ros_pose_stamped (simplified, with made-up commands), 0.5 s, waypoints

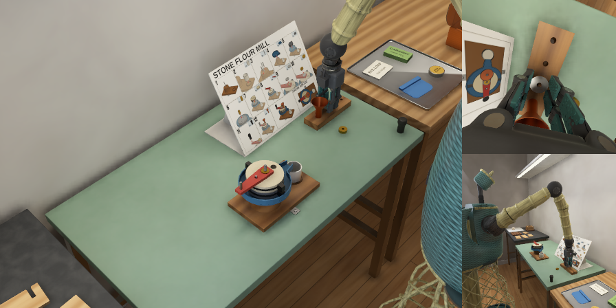R 630 -489 52, -1 0 -100, -96 27 1, 31. Base. Camera 116 1023 1299, 38 -62 -69, -87 -49 -3
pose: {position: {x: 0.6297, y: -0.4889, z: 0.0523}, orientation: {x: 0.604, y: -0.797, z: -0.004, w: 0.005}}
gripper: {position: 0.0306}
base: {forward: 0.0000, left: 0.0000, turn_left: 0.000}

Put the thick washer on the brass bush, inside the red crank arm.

pose: {position: {x: 0.6296, y: -0.4895, z: 0.0683}, orientation: {x: 0.602, y: -0.798, z: -0.002, w: 0.000}}
gripper: {position: 0.0223}
